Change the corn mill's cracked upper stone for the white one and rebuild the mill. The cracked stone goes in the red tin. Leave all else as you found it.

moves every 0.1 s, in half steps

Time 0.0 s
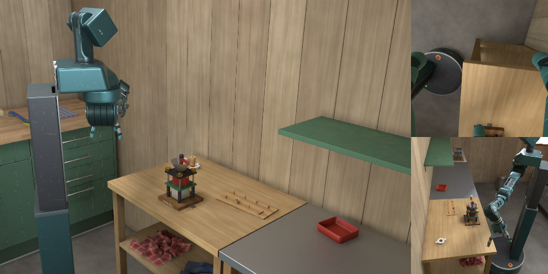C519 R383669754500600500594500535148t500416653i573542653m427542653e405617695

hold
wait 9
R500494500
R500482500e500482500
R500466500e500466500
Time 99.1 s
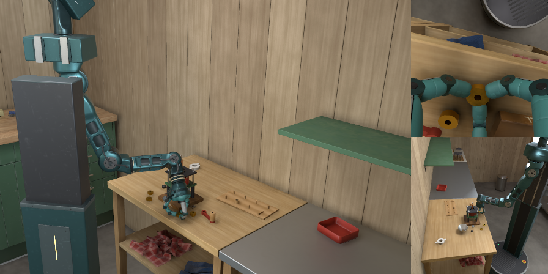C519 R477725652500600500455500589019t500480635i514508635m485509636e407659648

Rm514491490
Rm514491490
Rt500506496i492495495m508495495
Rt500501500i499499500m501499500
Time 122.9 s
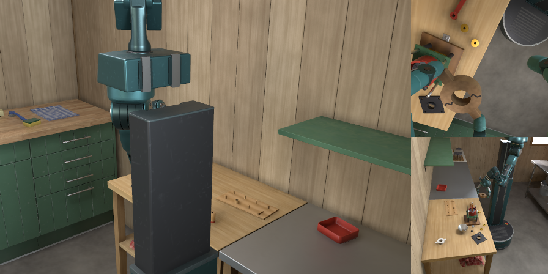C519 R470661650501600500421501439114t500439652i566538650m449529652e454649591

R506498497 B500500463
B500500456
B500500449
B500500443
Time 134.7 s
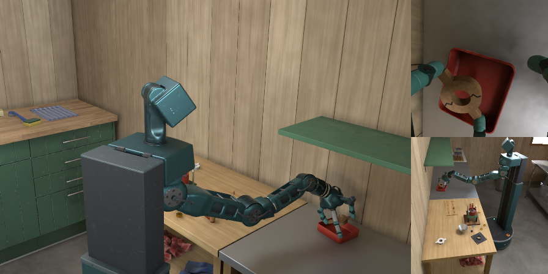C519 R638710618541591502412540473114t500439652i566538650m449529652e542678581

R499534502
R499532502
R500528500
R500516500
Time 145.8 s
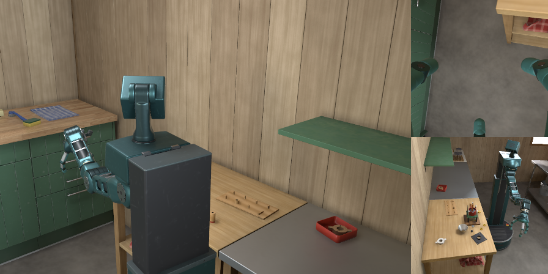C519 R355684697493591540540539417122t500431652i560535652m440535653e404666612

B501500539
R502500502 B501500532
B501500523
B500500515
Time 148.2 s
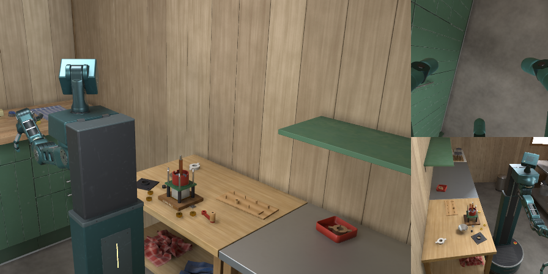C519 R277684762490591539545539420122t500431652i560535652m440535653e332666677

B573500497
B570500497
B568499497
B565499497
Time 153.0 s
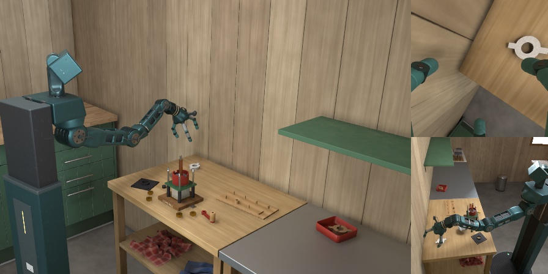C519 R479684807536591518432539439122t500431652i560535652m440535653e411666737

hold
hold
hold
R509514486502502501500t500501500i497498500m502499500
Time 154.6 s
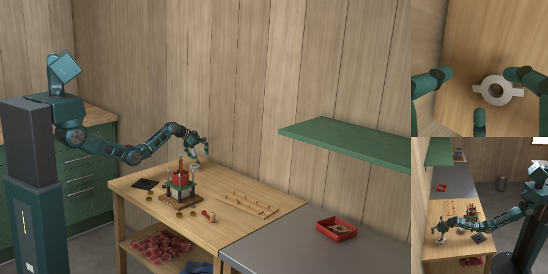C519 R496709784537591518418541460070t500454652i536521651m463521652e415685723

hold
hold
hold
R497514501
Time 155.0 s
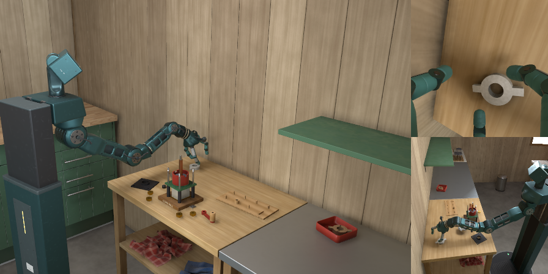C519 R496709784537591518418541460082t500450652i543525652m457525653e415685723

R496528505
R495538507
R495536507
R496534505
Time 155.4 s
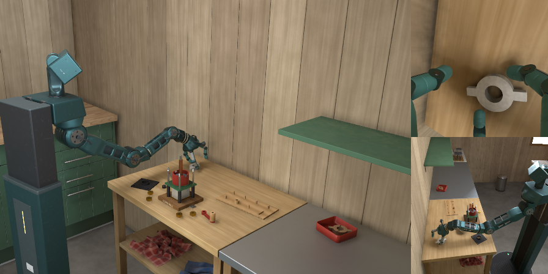C519 R495717785536591518418540460082t500450652i543525652m457525653e414687723

R496526505
hold
R500504500500498500500
R500502500
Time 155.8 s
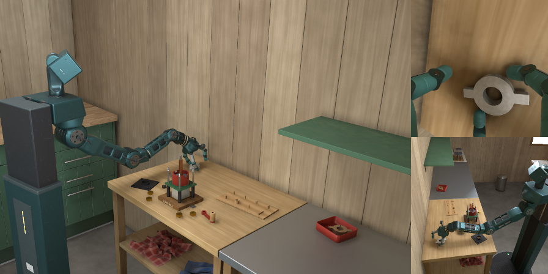C519 R494719786536591518418541460082t500450652i543525652m457525652e413688722

Rm499501500
Rt500503500i498499500m502499500
Rt500508496i493496496m507496495
Rt500512491i490494491m510494491
Rt500511488i490494488m510494488
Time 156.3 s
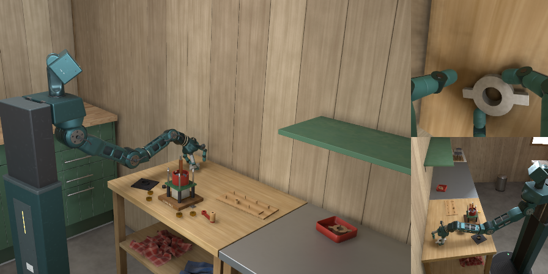C519 R494720786536591518418540459066t500458648i536521648m464521648e413688722

Rt500505494i495497493m505497493
Rt500503495i501501503m499501502
hold
hold
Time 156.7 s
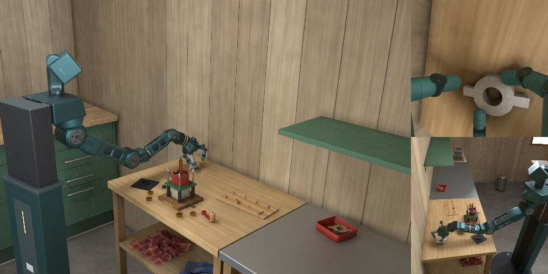C519 R494719786536591518418541459060t500465639i535520647m465520646e413688722

Rt500501499i499499500m501499500
Rt500500503i494497497m506497497
Rt500502504i490494496m510494496
Rt500505502i488493495m512493495
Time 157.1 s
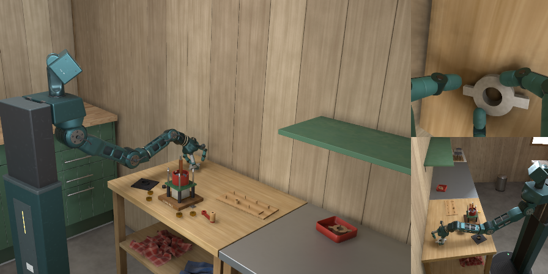C519 R494719786536591518418541459055t500466642i532519645m468518644e413688722

hold
Rt500502499i492496497m508495497
Ri492495497m509495497
Rt500501500i491495497m510494497
Rt500501500m510494496
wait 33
R500498500
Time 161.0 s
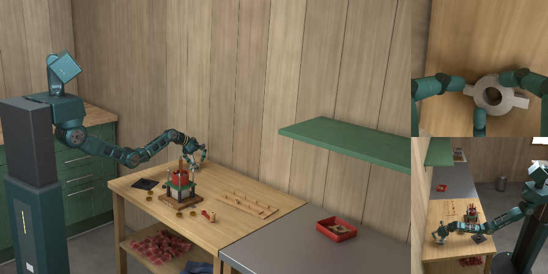C519 R494719786536591518418541459052t500471641i532518645m468518644e413688722

R496490499500504500500
R491480495500508500500
R476480489500518500500
R464486482500528500500
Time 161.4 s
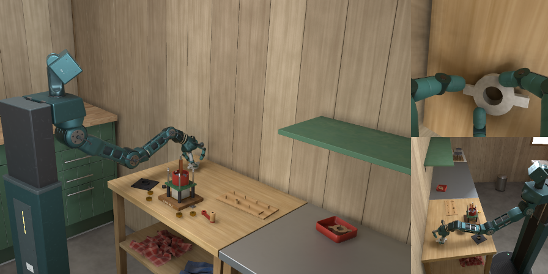C519 R492717784537591515416540465052t500471641i532518645m468518644e412689723

R461492479500534500500
R464494478500536500500
R467496479500538500500
R468498482498538499500
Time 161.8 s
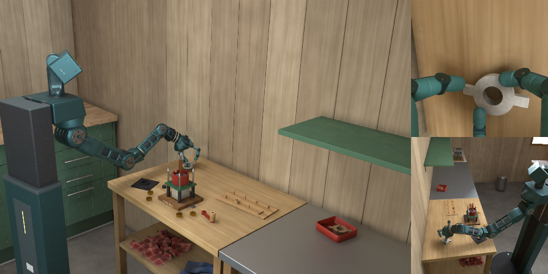C519 R484715779540591506409541488052t500471641i532518645m469518644e406692725

R472498483498538499500
R473498481500536500500
R473500481500536500500
R473500481497538501500
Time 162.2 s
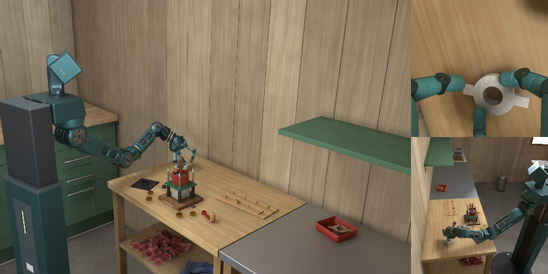C519 R479715775541591495410541513052t500471641i532518645m469518644e403690729

R472500483497538501500
R473502481500536500500
R473502481500536500500
R471502480499536502500
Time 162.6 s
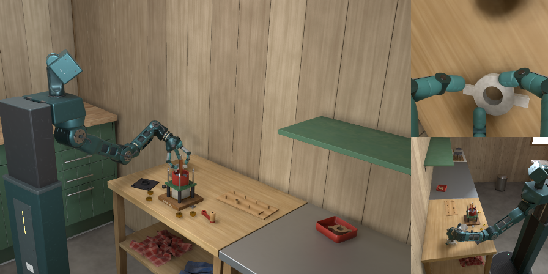C519 R473716771538591484417541537052t500471641i532518645m469518644e401686733

R469502480499536502500
R467502479500536500500
R465506478500534500500
R466508476499530502500
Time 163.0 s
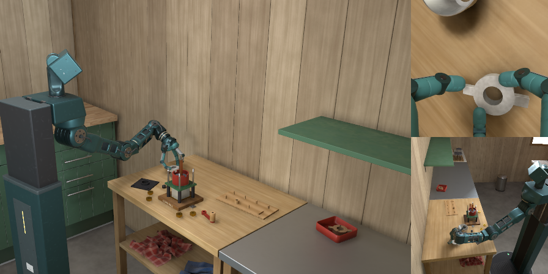C519 R466717766533591475429541557052t500471641i532518645m469518644e401683735

R477514483499520502500
R490518492
R496514499
hold
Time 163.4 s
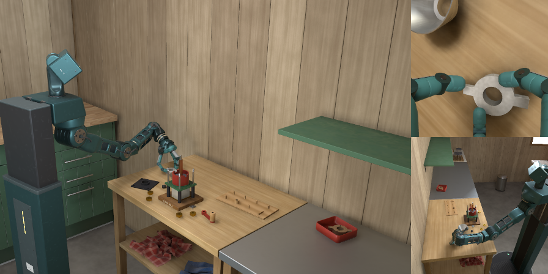C519 R462719764530591472434541563052t500471641i531518645m468518644e400684735

hold
Ri491495497
R500504500
R500504500500500500500
hold
Rt500498501i492496498m509495497
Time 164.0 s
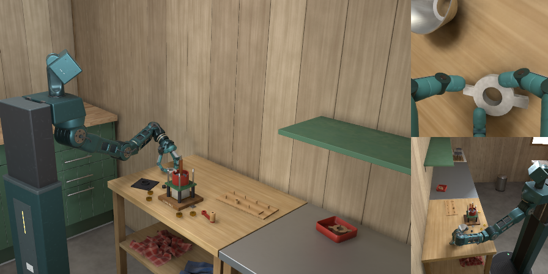C519 R462719764529591472434541563052t500471641i531518644m468519644e400684735

Rt500493505i499500503m502499503
Rt500484509i508505507m493504507
Rt500483509i513507508m489506508
Ri514508506m488507506
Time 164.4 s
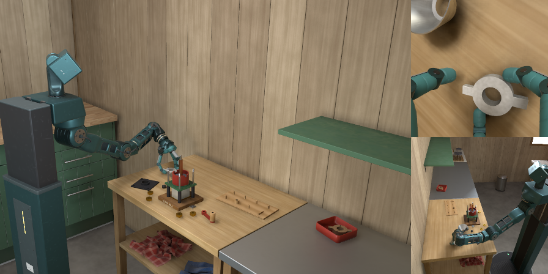C519 R462719764529591472434541563075t500454651i540523652m460523652e400684735

Ri507504502m494504502
Rt500497501
Rm497502500
R500498500i503502500
R500488500
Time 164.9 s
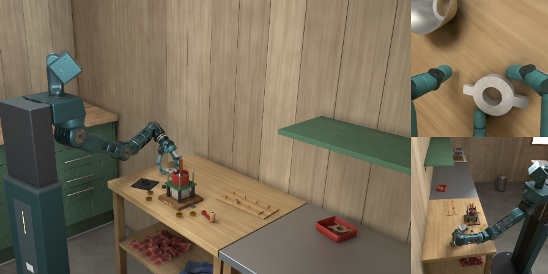C519 R462719764529591472434541563083t500450653i543525652m457525652e400684735

R502474501i501501500
R500462500i499500500m501500500
R500464500
hold
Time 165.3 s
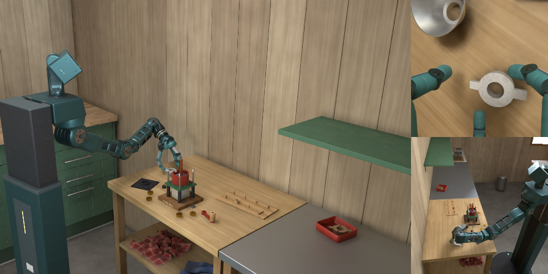C519 R462713764529591472434541563085t500450653i544526652m456526652e401682736

R500496500
hold
R500500500
R498498499499494502500t500495500i504502500m496502500
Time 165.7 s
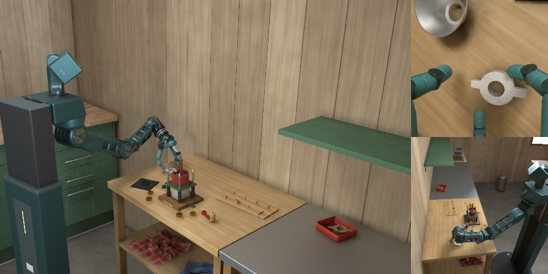C519 R462712764529591472434541563084t500450653i544525652m456525652e401682736

R497496497502482507500t500489500i509505500m491505500
R495496496502470511500t500484500i513508500m487508500
R496494494503466514500t500486500i513507500m487507500
R496494494501466513500
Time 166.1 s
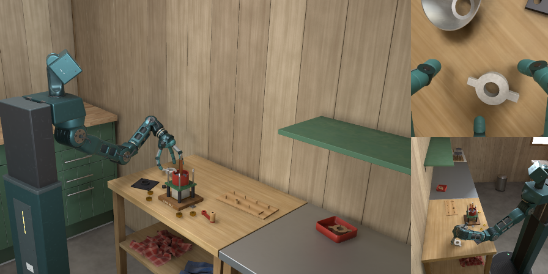C519 R461711763527594479419534548116t500433653i558533653m443533653e400688733

R498496495502466511500
R498498495504466512500
R498498495503466514500
R496498494501466513500
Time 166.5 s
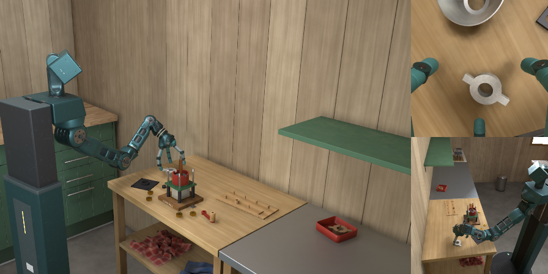C519 R461711762522597487407525526121t500431653i560534653m440534653e400693728

R498500495501466513500
R498500495504466512500
R498498495504466512500
R496500494503466514500
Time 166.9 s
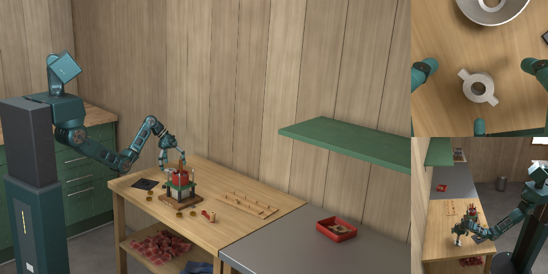C519 R460710762515599494401515502121t500431653i560535653m440534653e402696724

R498500495501468513500
R498500495501468513500
R498498495503466514500
R496500494503466514500
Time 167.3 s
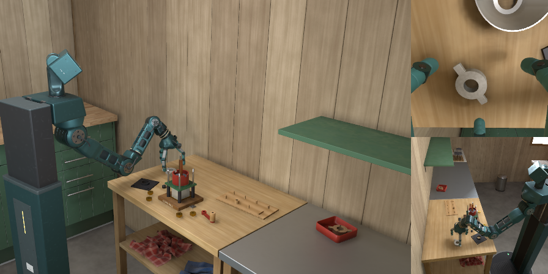C519 R459710761507600497402507481121t500431653i560535653m440534653e405697721

R497500492504466512500
R496500494503472510500
hold
R498500499501496503500
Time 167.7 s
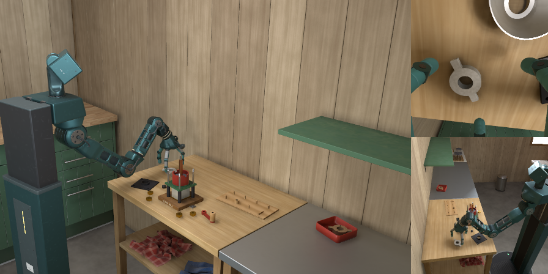C519 R458710760501600500407501462121t500431653i560535653m440534653e407697718

R500500500
hold
R500506500500504500500
R498520499500508500500
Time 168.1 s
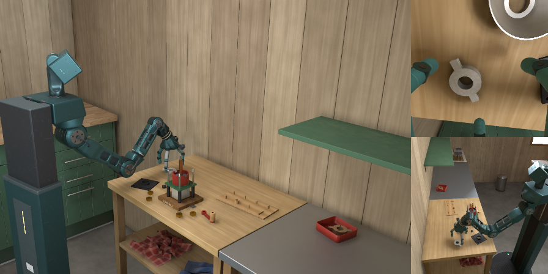C519 R458711760501600500407501464121t500431653i560535653m440534653e407698718

R497532501499512502500
R497538501499512502500
R498536499500512500500
R498532499500510500500
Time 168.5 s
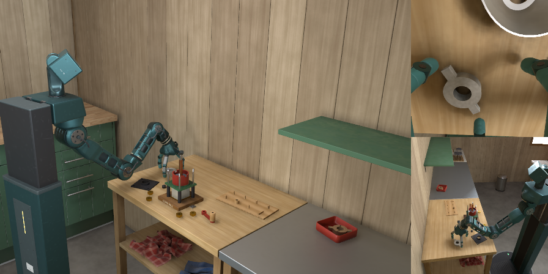C519 R457719760500600500404500472121t500431653i560535653m440534653e405701716

R498520499500508500500
R498510499
hold
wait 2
Rt500506500i496498500m504498500
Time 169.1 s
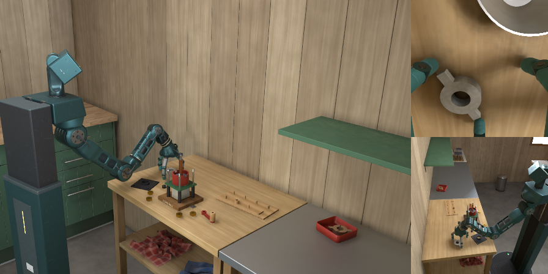C519 R457721760500600500403500474121t500431653i560535653m440534653e404702716

Rt500511500i491495500m509495500
Rt500512500i490494500m510494500
Ri491495500m509495500
Rt500493500i496498500m499500500
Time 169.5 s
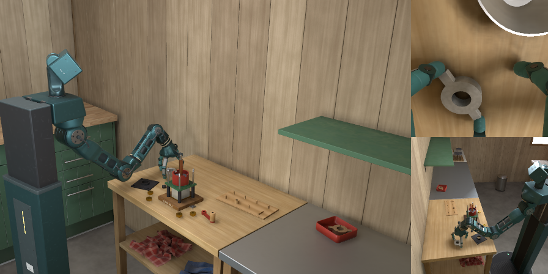C519 R457721760500600500403500474104t500440653i551530653m447531653e404702716

Rt500495500m503499500
Rt500501500i495497500m507496500
Rt500511500i487492499m516491499
Rt500513500i486492499m516491499
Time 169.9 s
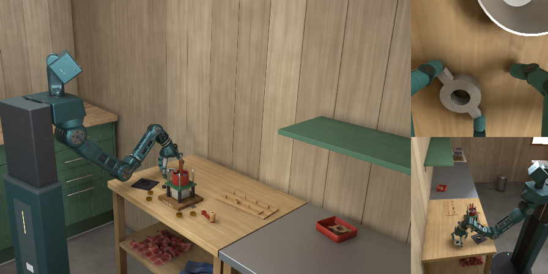C519 R457721760500600500403500474098t500437653i544525652m450529652e404702716

Rt500515499i487493498m516490498
R500494500t500514500i493496499m515491499
R500484500t500512500i499499500m513492499
R500472500t500509500i504502501m511494500
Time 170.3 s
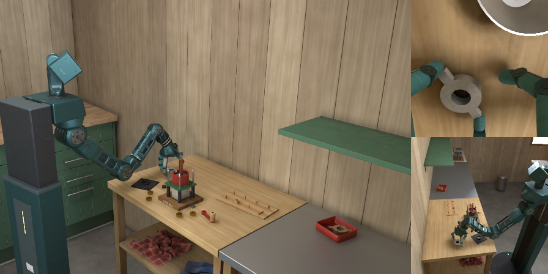C519 R457720760500600500403499474088t500438652i533519651m450529652e404701716

R500468500t500507500i506504501m509495500
R500472500t500506500i507504501m507496500
R500486500t500505500m507496500
Rt500504500i504502500m506496500
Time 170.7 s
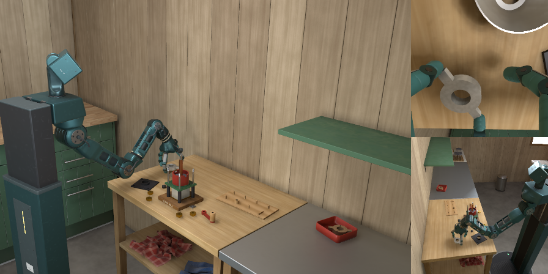C519 R457715760500600500403500474094t500438652i540523652m450529653e406699718

Rt500506500i502501500m507496500
Rt500509500i498499499m510494499
R500496500t500511500i494496499m514492499
R500490500t500511500e500492500
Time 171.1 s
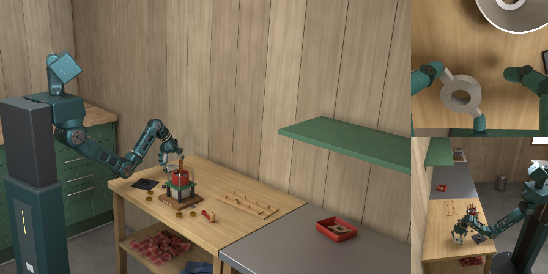C519 R457714760500600500403499474092t500438652i538522651m450529652e406699718

R500482500t500510500i497498500m512493499e500482500
R500472500t500508501i502501501m510494500e498472499
R500464500t500506501i504502501m508495500e498464499
R500456500t500505501i505503501m507496500e500458500
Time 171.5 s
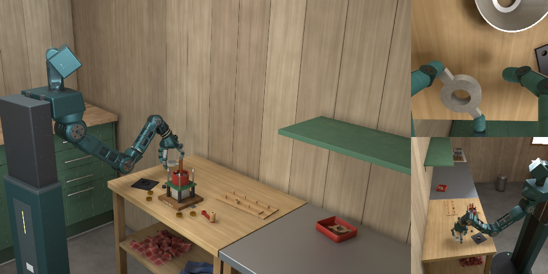C519 R457708760500600500403500474093t500438653i538522652m450529652e406693718

R498448499t500505500i504503500m506497500e501454503
R498446499e503452503
R500450500t500507500i499500500m509495500e501454503
R500456500t500509500i495497499m512493499e502456501
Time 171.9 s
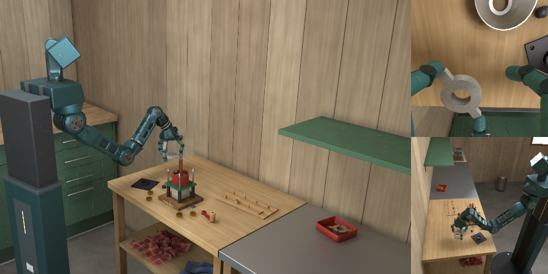C519 R457697760500600500403500474095t500438652i541524652m450529652e406683718

R500460500t500511500i493496499m514492499e500458500
R500458500t500512500m515492499e500458500
R500456500t500510500i498499500m513493499e500458500
R500458500t500509500i501501500m511494499e500458500
